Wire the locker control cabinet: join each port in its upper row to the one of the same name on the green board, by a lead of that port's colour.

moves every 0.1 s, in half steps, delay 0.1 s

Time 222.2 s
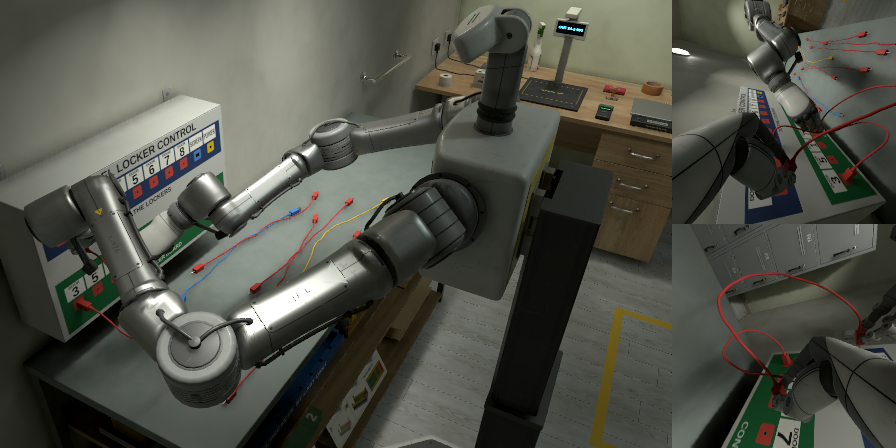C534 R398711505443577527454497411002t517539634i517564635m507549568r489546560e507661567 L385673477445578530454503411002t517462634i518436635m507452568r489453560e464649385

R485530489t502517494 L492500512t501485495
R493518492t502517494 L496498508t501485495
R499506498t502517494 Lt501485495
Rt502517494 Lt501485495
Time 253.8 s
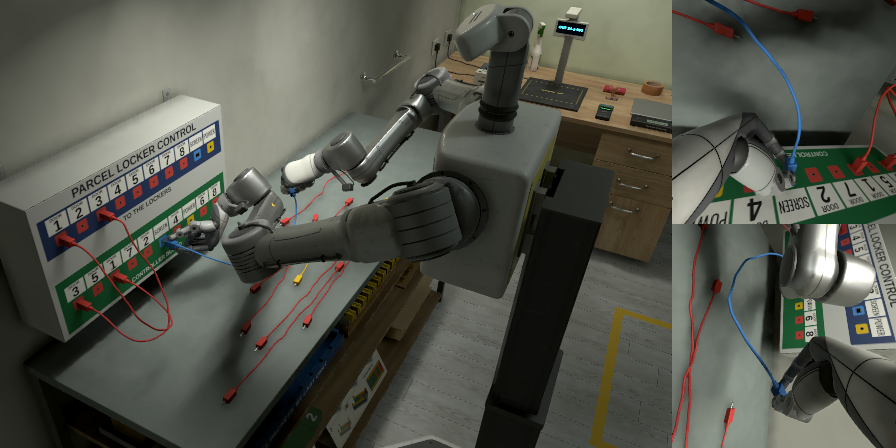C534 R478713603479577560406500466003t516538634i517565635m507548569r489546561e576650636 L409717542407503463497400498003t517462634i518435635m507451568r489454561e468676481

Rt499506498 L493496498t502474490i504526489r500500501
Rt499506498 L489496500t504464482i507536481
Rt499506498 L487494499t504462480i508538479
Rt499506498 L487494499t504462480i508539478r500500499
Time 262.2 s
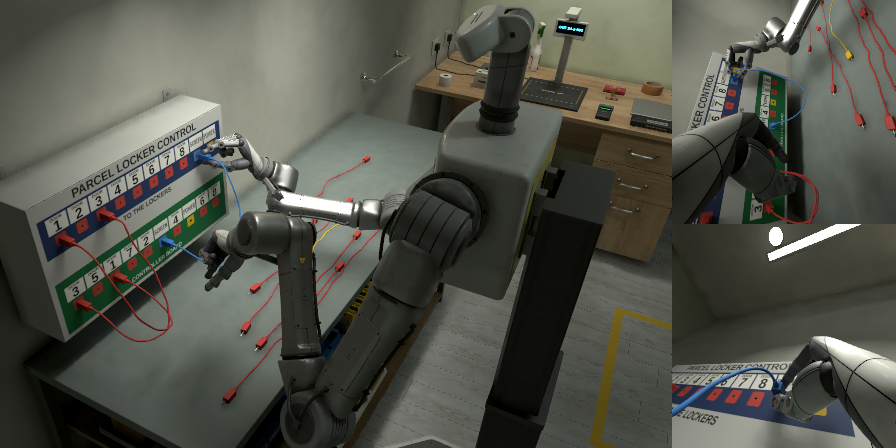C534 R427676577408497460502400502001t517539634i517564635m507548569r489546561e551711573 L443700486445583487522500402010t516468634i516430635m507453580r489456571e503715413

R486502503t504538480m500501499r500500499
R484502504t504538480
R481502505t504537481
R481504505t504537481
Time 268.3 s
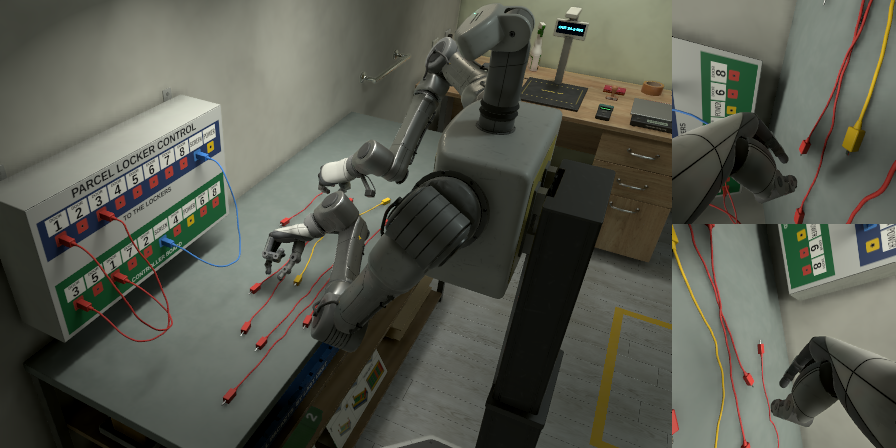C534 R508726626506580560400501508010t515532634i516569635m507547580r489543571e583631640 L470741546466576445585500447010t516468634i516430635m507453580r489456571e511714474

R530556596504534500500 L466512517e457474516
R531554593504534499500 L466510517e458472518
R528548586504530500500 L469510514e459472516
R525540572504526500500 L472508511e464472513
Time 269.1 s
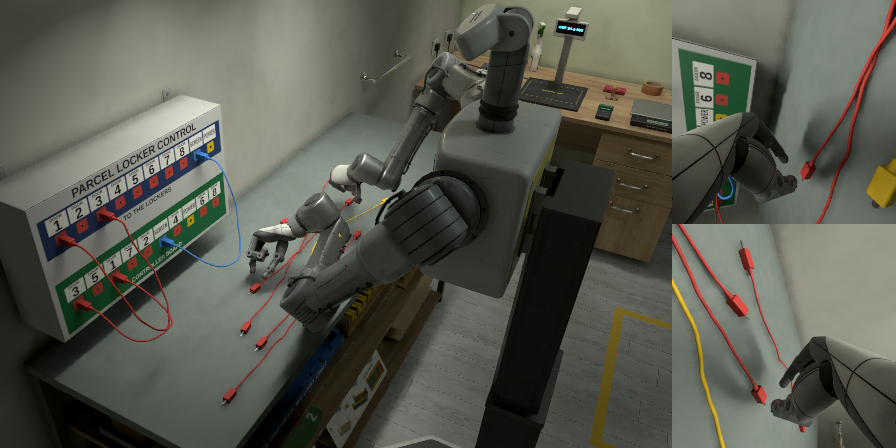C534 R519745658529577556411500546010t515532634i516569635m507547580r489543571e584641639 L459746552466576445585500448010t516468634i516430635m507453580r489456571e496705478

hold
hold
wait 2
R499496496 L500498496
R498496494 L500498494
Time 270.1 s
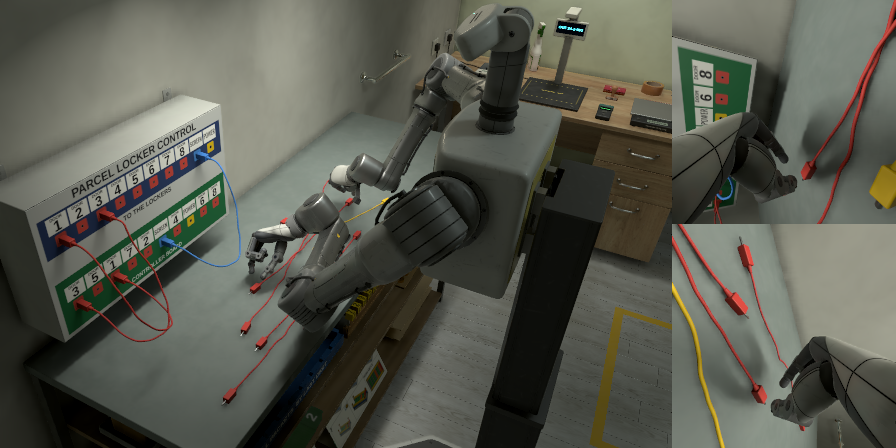C534 R519746659529577557411500547010t515532634i516569635m507547580r489543571e583641639 L459746552466577445585500447010t516468634i516430635m507453580r489456571e496705478

R504516505499502498500 L495516491
R503526507 L494526489499498498500
R501532508500502500500 L494532489
R502530506 L497532493
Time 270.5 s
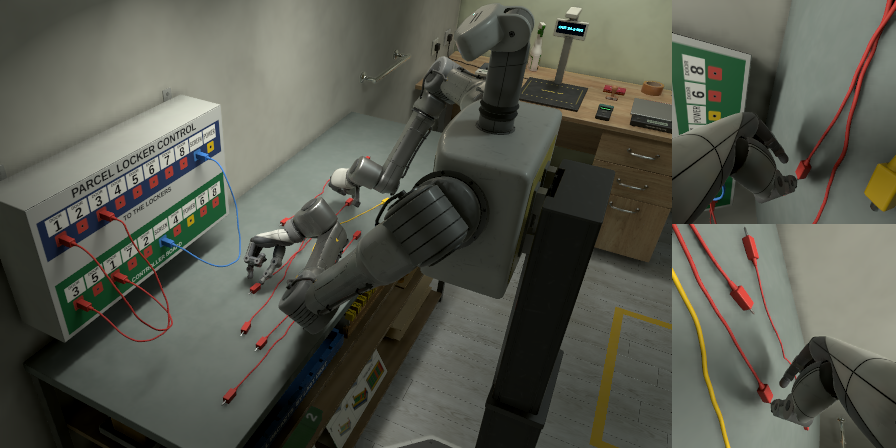C534 R519750660531577556412501547010t515532634i516569635m507547580r489543571e583643639 L458750551467577445586500448010t516468634i516430635m507453580r489456571e496705477

R502526499t500502500i500499500 L498526494t500499500i500501500
R501516497t501505500i501496500 L501518497t501495500i501504500
R501510497t501505500 L500512496
R501504497t501505500i500495500 Lt501496500i500505500
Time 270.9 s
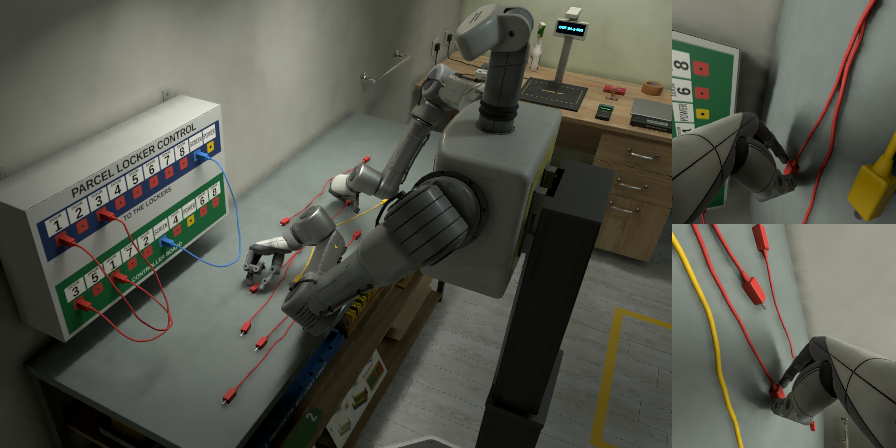C534 R519755661531577556412500548006t516535634i517567635m507547580r489543571e581648638 L457755550467576445586499448007t516465634i517432635m507453580r489456571e497706477

Rt501505500i500496500 L501500497t501496500i500504500
Rt500503499i500498499 Lt500499500i500501500
Rt501508497i502492497m500500498r500500498 Lt501493498i501507498m500500499r500500499
Rt501513495i502487495m500500496r500500497 Lt501487495i502513495m500500496r500500497
Rt500507498i501493498r500500497 Lt501484494i502516494
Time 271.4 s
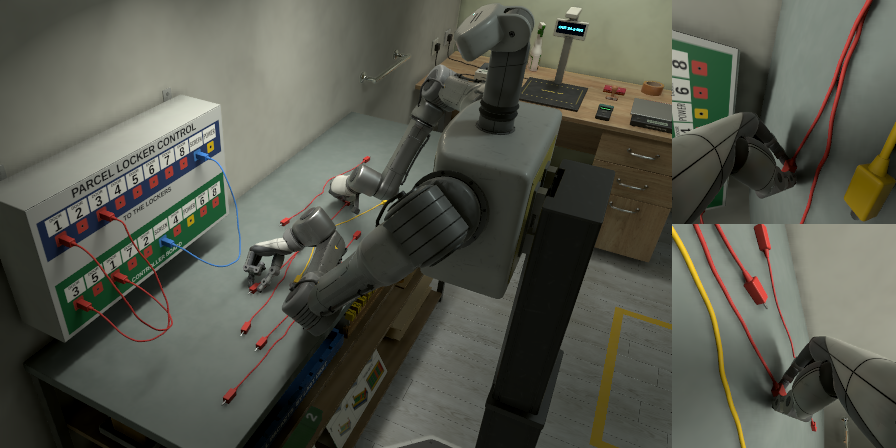C534 R519756661531577556412500548003t516537634i517565635m507547580r489543571e581648638 L457756550467577445585500448003t516463634i517435636m507453580r489456571e498706477

Rt500506498m500500497r500500497 Lt501485494m500500497r500500497
Rt500506498m500500497r500500497 Lt501483494i502516494m500500497r500500497
R501496497t500506498m500500497r500500497 L501496497t501484495m500500497r500500497
R504486494t500507498m500500497r500501497 L505488496t501484495i503516494m500500497r500500497
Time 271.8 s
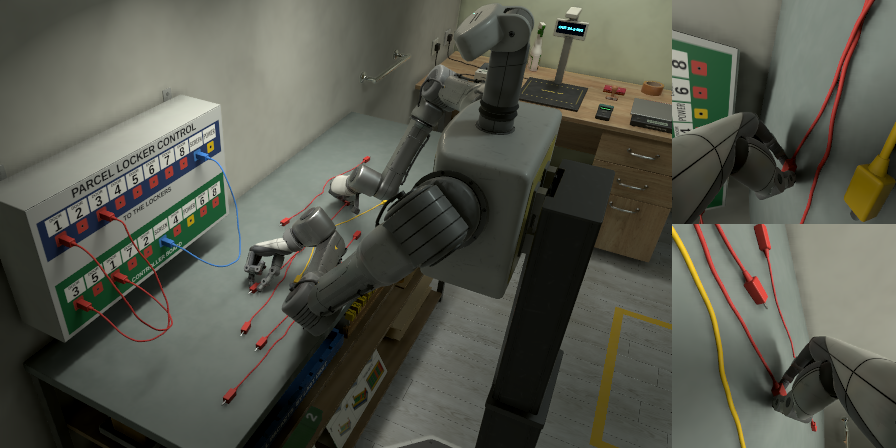C534 R519756661531577556412500548002t516538634i517565635m507547575r489543566e581648638 L457756550467577445585500448001t517462634i517436635m507453575r489456567e498706477

R507472491t500507498m500500497r500501497 L509474495500502500500t501484495m500500497r500499497
R516450485500494500500t500507498m500500497r500501497e516460509 L519458493500504500500t501484494m500500497r500499497
R525432480499488498500t500507498m500500497r500501498 L529446487500504500500t501484494m500500497r500499497
R534418472497480499500t500508498i501493498m500501497r500501498 L539442483502508499500t501484494m500500497e489502483
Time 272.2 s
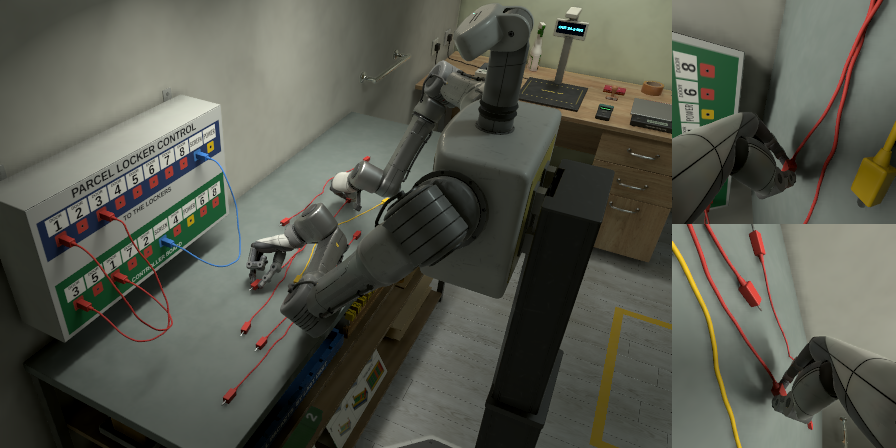C534 R521751659530577556411500546003t516537634i517565635m507547572r489544563e584644639 L459751550466577445585499447002t517462634i517436635m507452572r489455563e497707475

R539416466496474500500t500509497i501491497r500501499 L540442476501512497500t501484495m500500497r500499498
R527424453496470500500t500511497i501489497r500501499 L533446468499514498500t501484495m500499498
R510438441495470498500t500513496i502487496m500500499r500501499 L522454462499516498500t501484495r499499499
R486454424495472498500t500514495i502486495 L502460454500518496500t501484494m500499499
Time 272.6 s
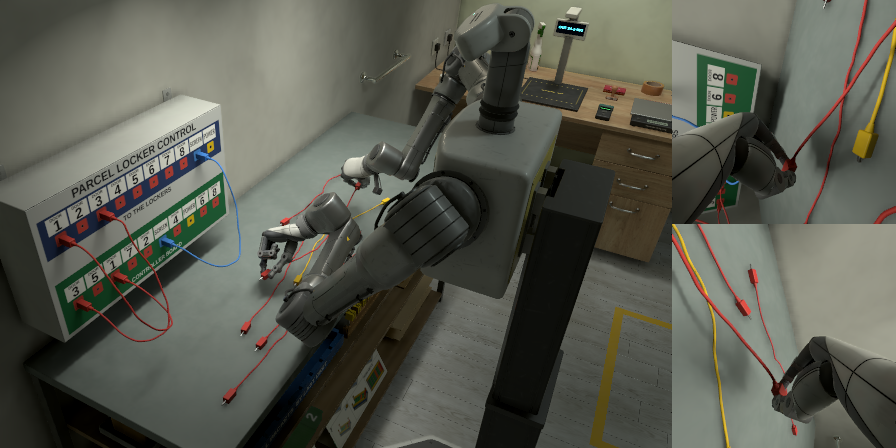C534 R527733651519578559404502528003t516538634i517564635m507548569r489546561e599629640 L467739545462578450579499439002t517462634i517436635m507452568r489454561e494709467

R467468412495476498500t501516494i503484494e485490501 L487464447500520496500t501484494
R454476402496478500500t501516494e462502501 L477466445500522496500t501484494
R452478401496480500500t500513496i502487496e451506501 L474466443500522496500t500484495
R452480401496480500500t500508498i501492498e444510500 L474464443500520496500t500484495
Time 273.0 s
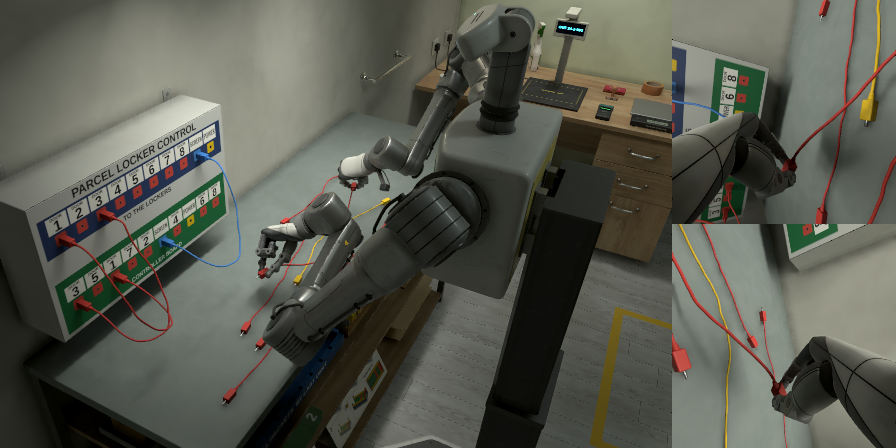C534 R521728636510580559401503513002t517538634i517564635m507548568r489546560e596628640 L465732536458579456570498429002t517462634i517436635m507451568r488454560e489708456

R452480401497478499500t500506499i501494498e439514497 L476464443501520497500t500484495
R452480401497478499500t499506499e438516495 L476466443501522497500t500484494
R451480399496480500500t500507498e431514492 L474466442503522497500t500484494
R451480399496480500500t500507498e427514489 L474464442502520495500t500484494
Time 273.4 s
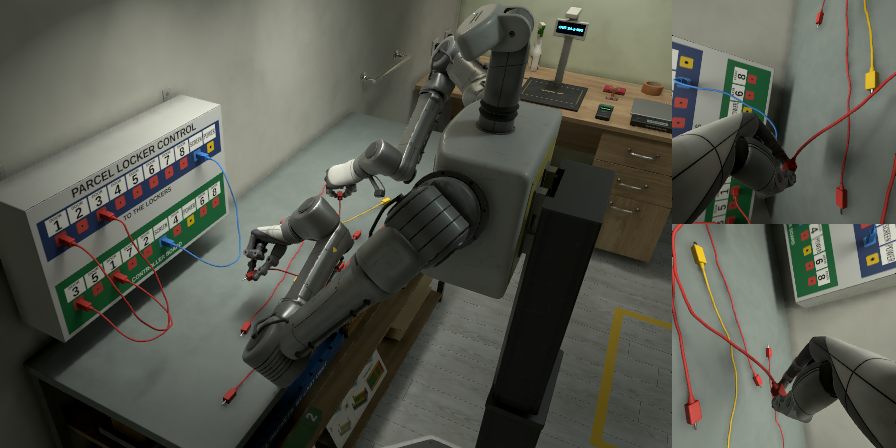C534 R510724616502581558400504497003t516537634i517564635m507548568r489546560e584631640 L459725525453581464558497419002t517462634i517436635m507451568r488454560e482705440

R452480401496480500500t500507498m500500501r500500501e423514484 L474466442500520496500t500484495
R452480401496478500500t500507498e419510479 L474466443500522496500t500484495
R450480401496478500500t500507498e418508475 L474464443501522497500t500484495
R452480401496478500500t500507498e419506473 L474464442503520497500t500484494
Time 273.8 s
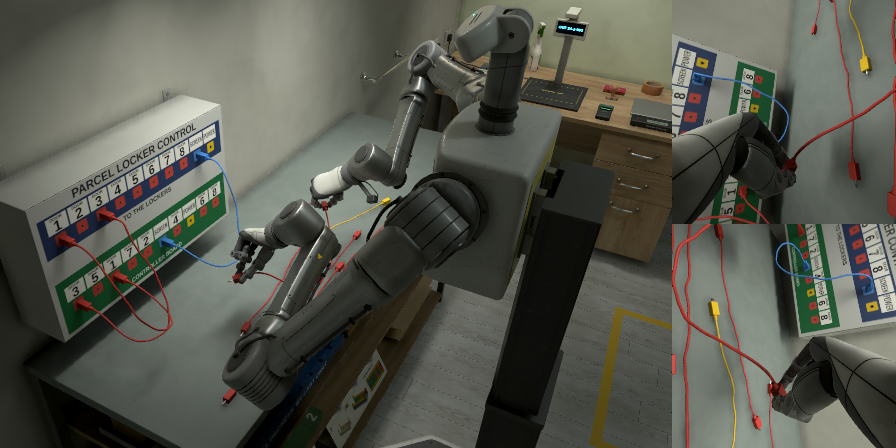C534 R498720592493583555402504481003t516537634i517565635m507548569r489546561e564633636 L453718513451583473543496410002t517462634i517436635m507451568r488454560e475697418

R453480402496480500500t500507498e420506468 L474466442502520495500t500484494
R452480401496480501500t500507498e418506463 L474466443502522495500t500484494
R452480401496478501500t500507498e421504459 L474464443501522497500t500484495
R450480401496478500500t500507498e421498455 L474464443501522497500t500484495
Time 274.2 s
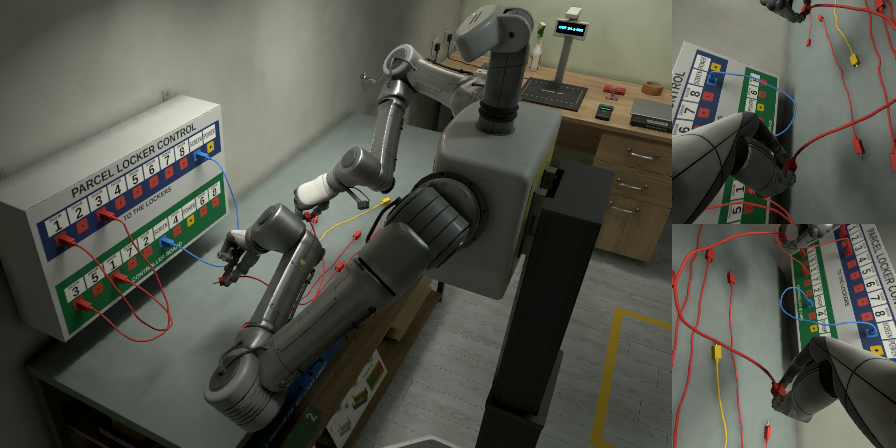C534 R487716572485585551406504466003t516537634i517565635m507548569r489546561e547635628 L447711501449584482528497404002t517462634i517436635m507451568r488454560e473685400

R453482404496478500500t500507498e427496455 L474464443502522495500t500484495
R453480402496478500500t500508498i501493498e427494448 L474464443502520495500t500484494
R453480404496480500500t500510497i501491497m500500499r500500499e431492447 L475466445502520495500t500484494
R453480404494480500500t500511496i501489496e434490444 L475466445501522497500t500484494
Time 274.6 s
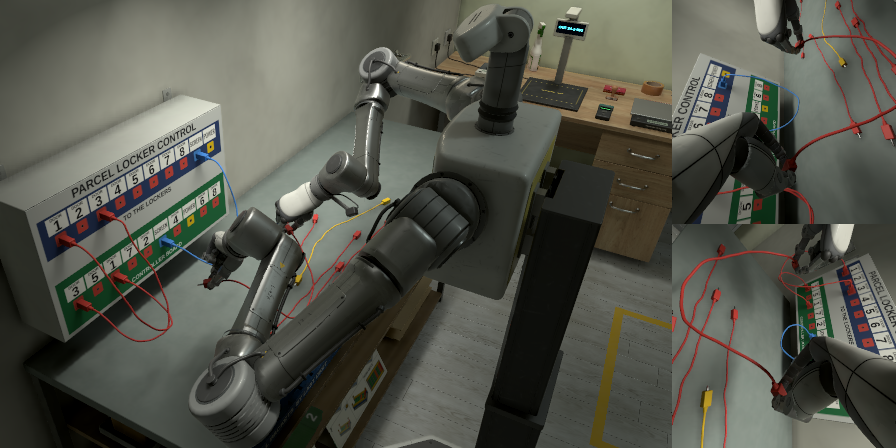C534 R478713554479586547412504454003t516537634i517565635m507548569r489546561e535634620 L442704491450586490515497401002t517462634i517436635m507451568r488454560e473673386

R453480404494478500500t500513496i501488496 L475464445501522497500t500484495
R453478404496478500500t500514495i502486495 L475464445502522495500t500484495
R453478404496478501500t501516495i503485495 L475464445502522495500t500484495
R451480405494478502500t501516495e448490436 L475466445502522495500t500484494
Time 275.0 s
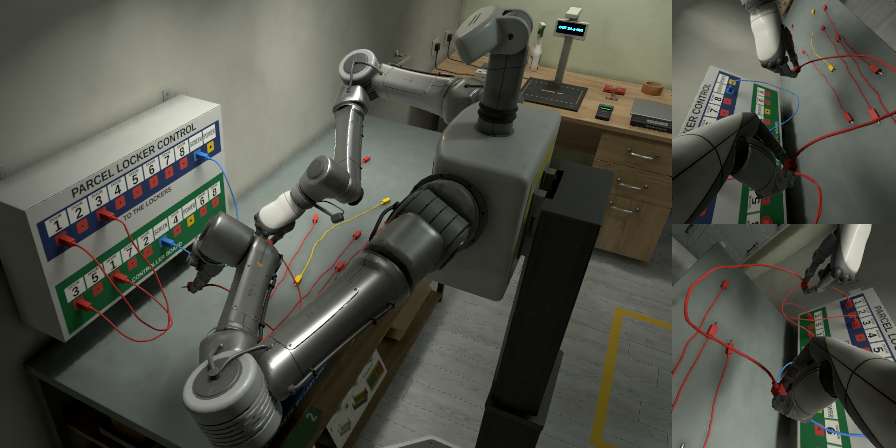C534 R467709534474587541419503441002t516538634i517564635m507548568r489546560e522632608 L436698480451587499499498400002t517462634i517436635m507451568r488454560e477652371

R453482409494478502500t500516495 L474466448503522497500t500484494
R449482421496480501500t500515494 L469462458502520499500t500484494
R443490438497480503500t500515494 L461462470502520499500t500484494
R432498468498478507500t500515495 L450458493503520503500t500484495
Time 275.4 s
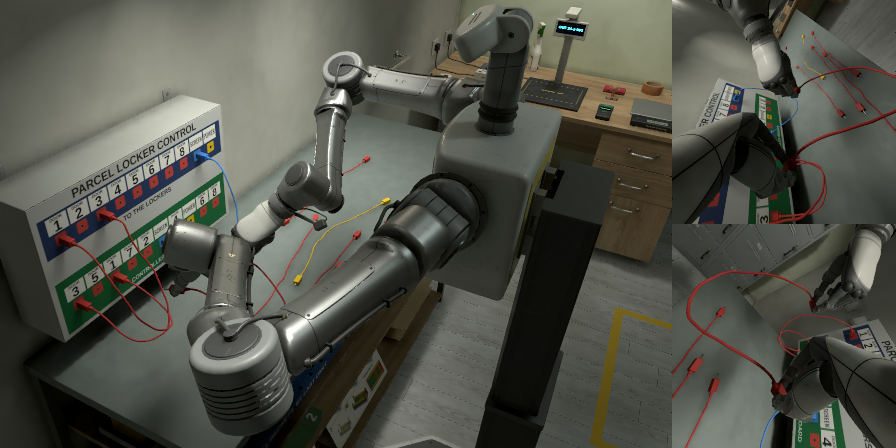C534 R454706512467588534430501428002t517538634i518564635m507548568r489546560e511629593 L429690469453588508482500402002t517462634i517436635m507451568r488454560e482626363

R425508498502478510500t500515495e489506483 L440458516505520509500t500484495
R414516528506480515500t500515495 L431456539507520512500t500484495
R409520543506480517500t501515495 L425454550508520514500t500484494
R410524551506480517500t501515495 L422456553506520515500t500484494
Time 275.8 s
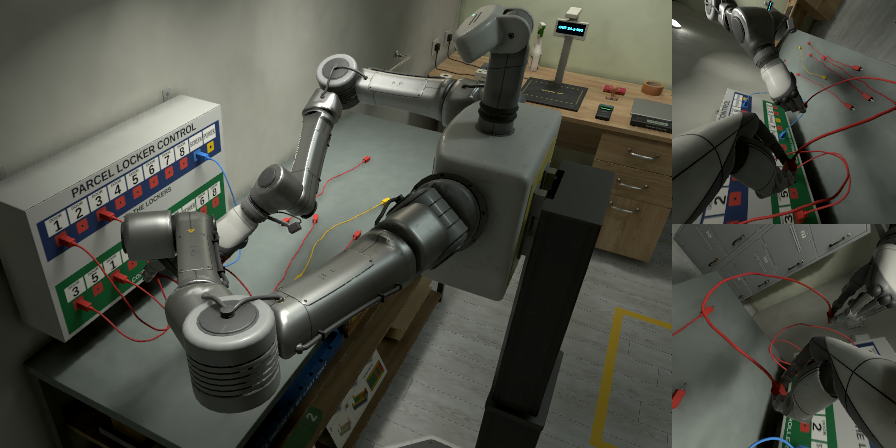C534 R440707511458585531440499420002t517538634i518564635m507548568r489546560e510630591 L417682472451585518469502405002t517462634i517436635m507451568r488454560e478626367

R410524551506482515500t501515495 L424460552506518515500t500484494
R416522549505484513500t501515495 L427466551505514513500t500484495
R424520543504488511500t501515495e494526483 L434476546504510509500t500484495
R437516537503494507500t501515495e492520479 L446488538502506506500t500484495
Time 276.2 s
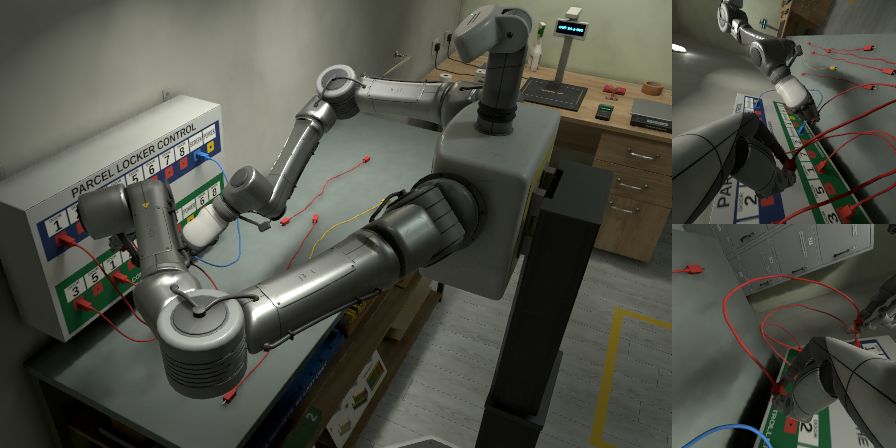C534 R420712520446579528451498413002t517538634i518564635m507548568r489546560e510636591 L400674483446579528457503410002t517462634i517436635m507451568r488454560e467634378

R450514527t501515495 L458498531501502504500t500484494
R469510520501500502500t501515495 L472500521t500484494
R482504513t501515495 L483500513t500484494
Rt500510497i500489496 L496498506t500484495
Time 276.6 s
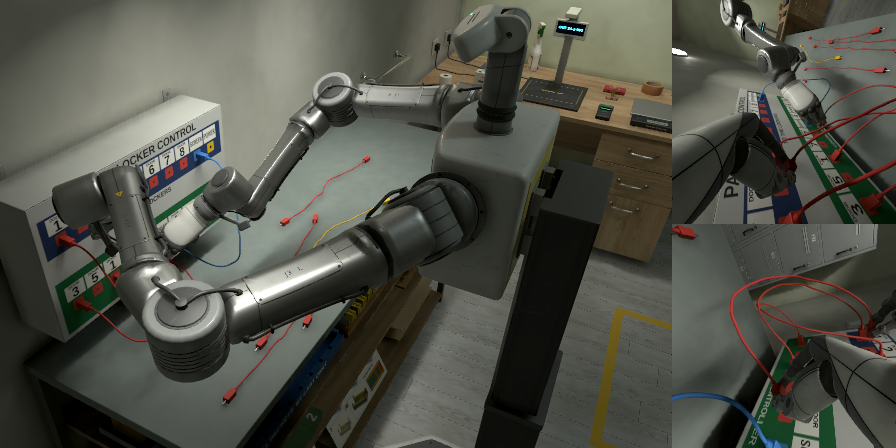C534 R408715525443577527454498411002t517538634i518564635m507548568r489546560e508640586 L389674490445578531454503411002t517462634i517436635m507451568r488454560e460639388

Rt500506499i500494498 Lt500484495
R503498501t500506499 L504496500t500484495
Rt500507498 Lt500484494
Rt500507498m499500501 Lt500484494
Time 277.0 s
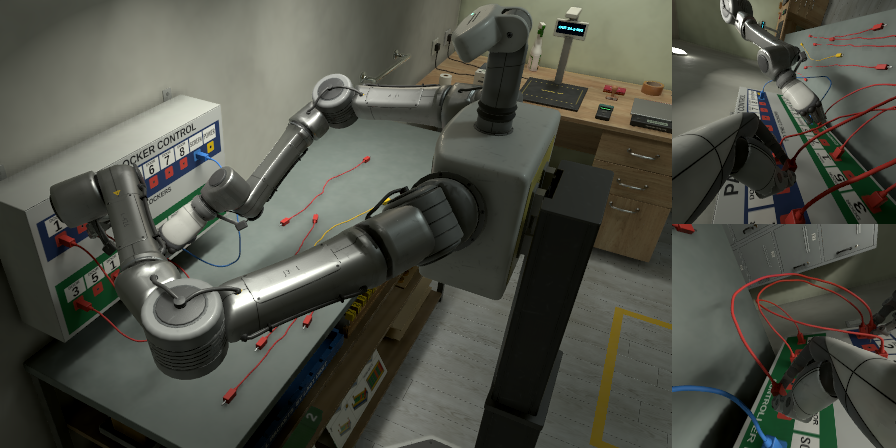C534 R407715526443577528454497411003t516537634i517564635m507548568r489546560e508640586 L389674491445578531454503411002t517462634i517436635m507451568r488454560e460639388

Lt500484494
Lt500484494
R506496504 L505496502t500484495
R508498505 L506496504t500484495
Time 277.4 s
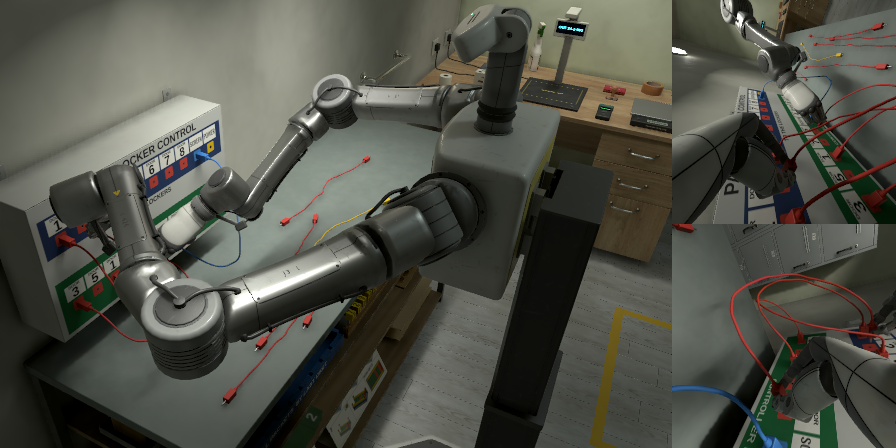C534 R407715526443577528454497411003t516537634i517565635m507548569r489546560e508640586 L389674491445578531454503411002t517462634i517436635m507451568r488454560e460639388

Rt500507498r500500501 L506496504t500484495
Rt500507498 Lt500484494
Rt500507498 Lt500484494
Rt500507498 Lt500484494
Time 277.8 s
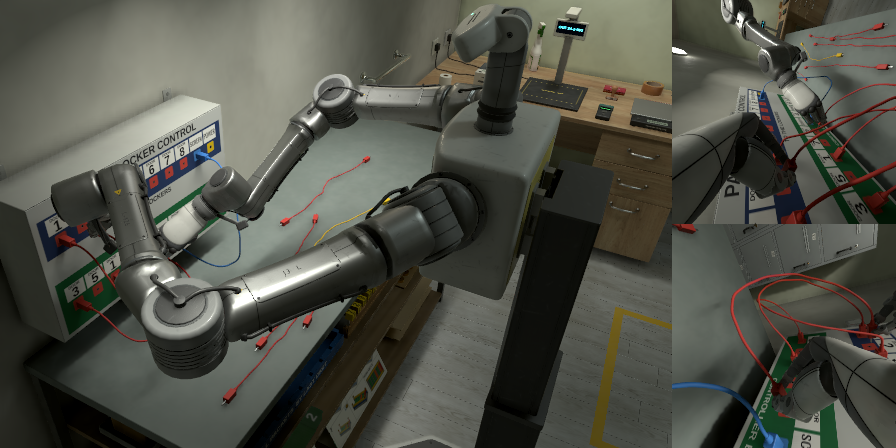C534 R407715527443577528454497411003t516537634i517565635m507548569r489546561e509640587 L389673491445578531454502411002t517462634i517436635m507451568r488454560e460639388

R501498502t500507498 L503498501t500484495
R493498505499500496500t500507498 L495498504t500484495
R486496508497500493500t500507498 L488500509t500484495
R484494508t500507498 L488500509t500484494
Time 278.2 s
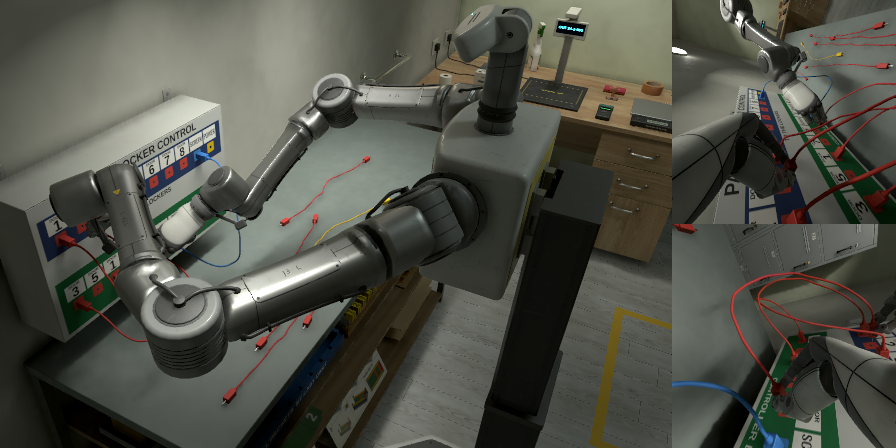C534 R405715527445579527454498411003t516537634i517565635m507548569r489546561e507638585 L388674492445578531454503411002t517462634i517436635m507451568r488454560e459640390

R488498509t500507498 L489498506t500484494
R490498508t500507498 L490496508t500484494
R492496507t500507498 L493494509t500484495
Rt500507498i501493498 L498496505t500484495
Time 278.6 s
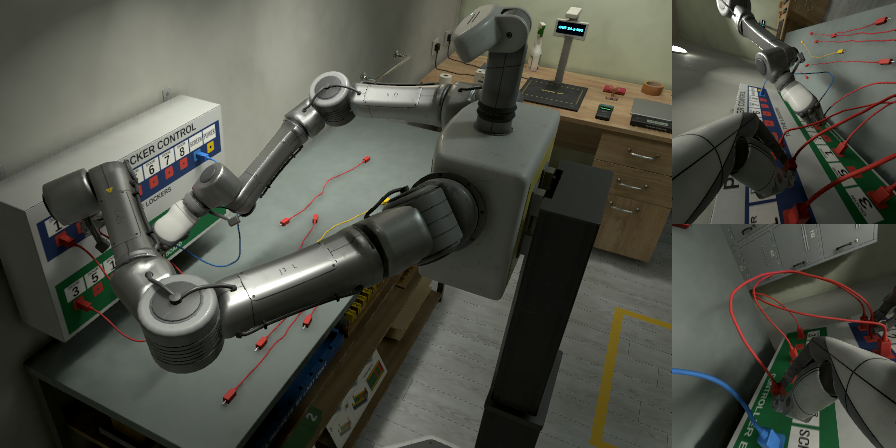C534 R403715528445579526454498411003t516538634i517565635m507548569r489546561e506637583 L385674493445578531454503411002t517462634i518436635m507451568r488454560e458640392

R500498504t500509497i501491497 L499498503t500484495
Rt500511497i501489497m500500499r500500499 Lt500484494
Rt500512496i501488496 Lt500484494
Rt501515495i503485495 Lt500482493i503518493
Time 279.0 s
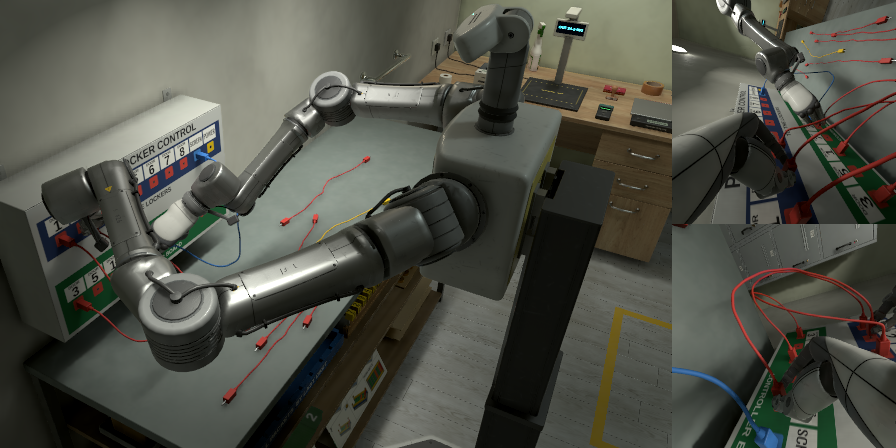C534 R402715528445579526454498411002t516538634i517564635m507548568r489546561e506637583 L385674493445578531454503411002t517462634i518436635m507451568r488454560e458640393

R496500508t502527489i505474488m500500501r500500501 L495500504t502470487i505529486m500500501r501500501
R492502512t504538480i507463479 L489500506t504462481i507537479
R488504513t504538480i507463479 L486502508t504462481i507538479
R488504513t504538480m500501500r500500499 L486502508t503462481r500500499
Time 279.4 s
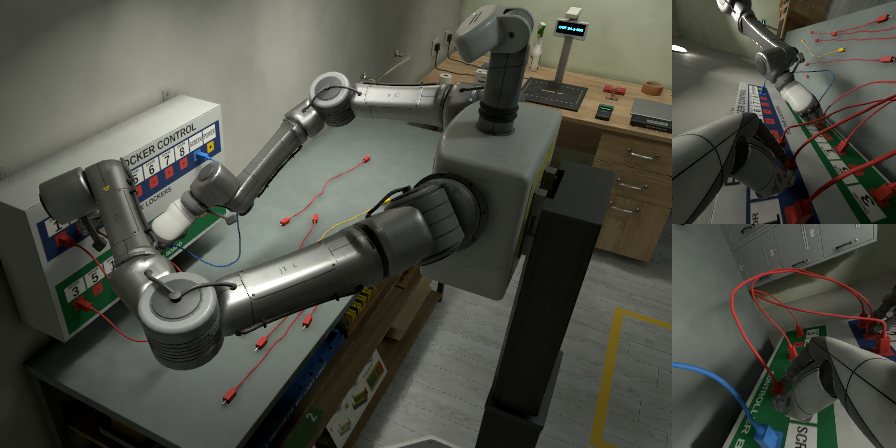C534 R401715529445580526454498411000t517539634i518564635m507548569r489546561e506637582 L384674493445578531454503411001t517461633i518436635m507451568r489454561e457641394

R487504516t504537481i507463479 L482504509501500502500t503463481
R483506517t504537481m500500499 L476504511t503463481m500500499
R481506518500502500500t504537481 L476506511t503463481
R478508521t504537481 L474508510t505463480
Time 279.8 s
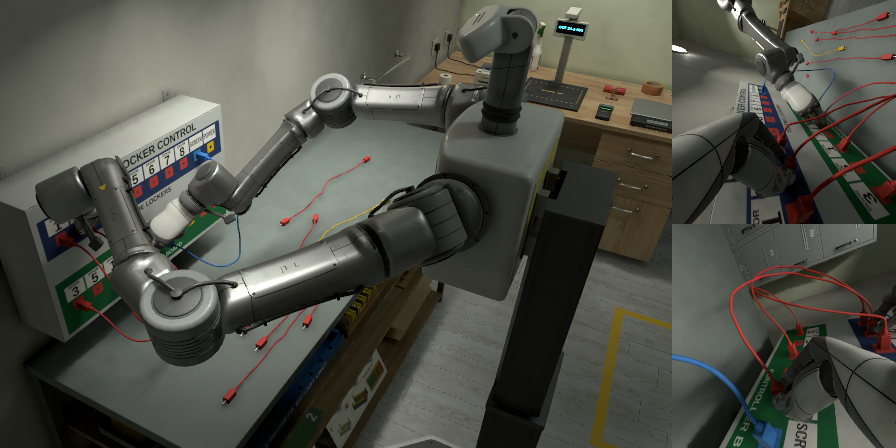C534 R400716530445580526454498411000t517539634i518563635m507548568r489546560e505638580 L382674494445577531454503411000t517460633i517436635m507451568r489454560e456642397

R478508521t505538480 L472508511t505463481
R478508521t505538480 Lt505463481
Rt505538480 Lt505464481
Rt505538480 Lt505464481
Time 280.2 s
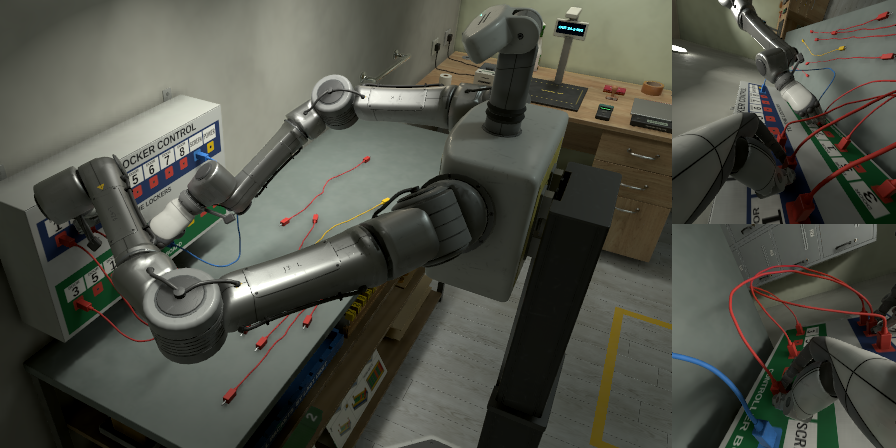C534 R400716530445580526454498411000t517540633i518564635m507548568r489546560e505638579 L382674494445577531454503411000t517459633i517435635m507451567r489454560e455642398

Rt505538480 Lt505464481
R483506517t505538480 L484506508t505464481e497496503
R492504512t505538480 L494504507t505464481e502490493
R498502505t505538480 L501502504t505464481
R504500500t505538480 L511500500t505464481
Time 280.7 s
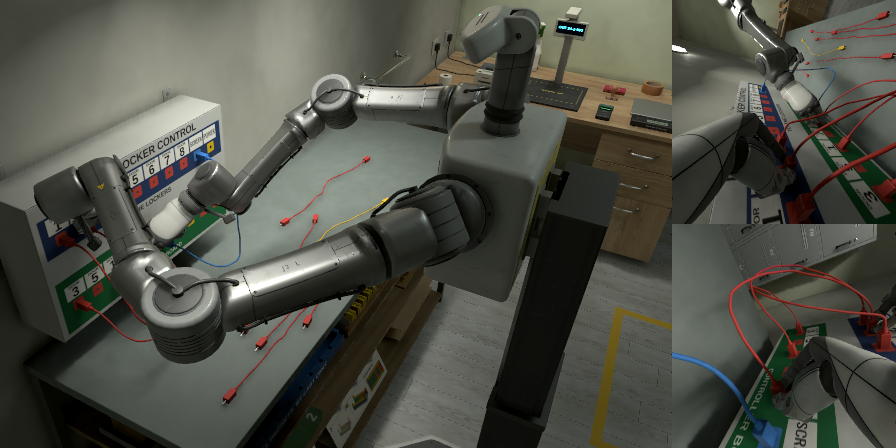C534 R400716530445580526454498411000t517540633i518564635m507548568r489546560e505638580 L382674494445577531454503411000t517459633i517435635m507451567r489454560e456641397

R508500499t505538480 L515498499t505464481i508538479
R508498499t505538480 Lt505463480
Rt505538480 Lt505463480
Rt505538480 Lt505463480
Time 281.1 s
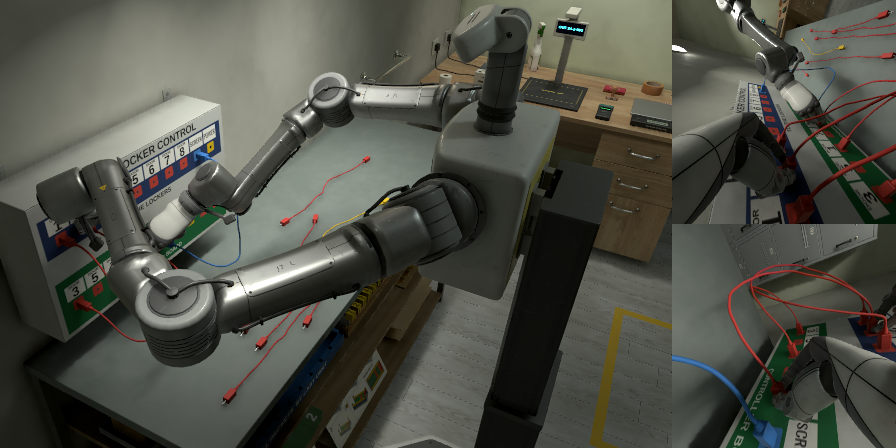C534 R400716530446579527453498412000t517539634i517564635m507548568r489546560e506637582 L382674494444577531454503411000t517460633i517435635m507451567r489454560e457640394

Rt505538480 Lt505463480
Rt502521492i503480492 Lt502480492i504521492
R504498500t500500499i500499500 L509498501t500499500i500501500
Rt500499500i500501500 Lt500501500i500499500
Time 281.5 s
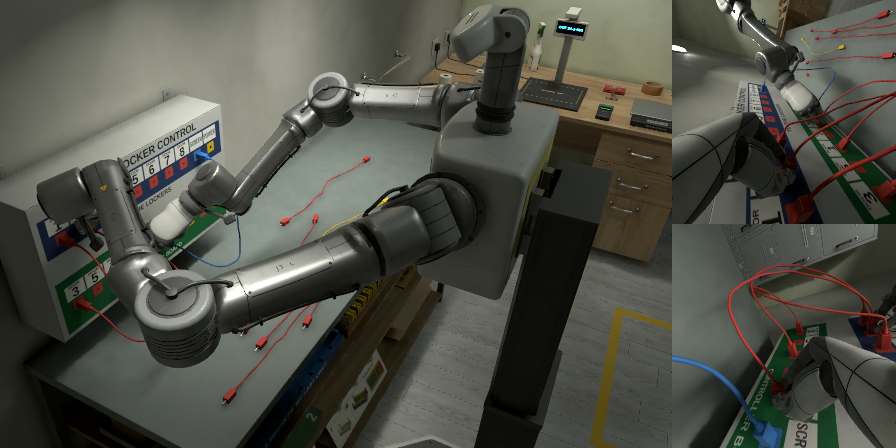C534 R400716530445579527453498412001t517539634i517564635m507548568r489546560e506637582 L382674494444577531454503411000t517460633i517435635m507451567r489454560e457640394

L507498502
R505494502t500501500i500500499 L506494500t500500499i500500499
R509486501t500500499i500501500 L508486499i500499499
R526474495t499497500i500503500 L521478488t500502500i500497500
